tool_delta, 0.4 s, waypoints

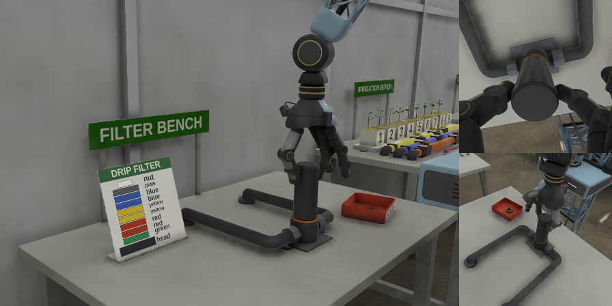R 188 278 1069, 0 100 0, 86 0 52, 50, tips 0 -38 175, 30 95 176, 0 35 178, -30 95 176. Camera 448, 0 21 98, 100 -1 0

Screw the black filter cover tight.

R501500500500500583485t500523494i500500500m500466489r500500500
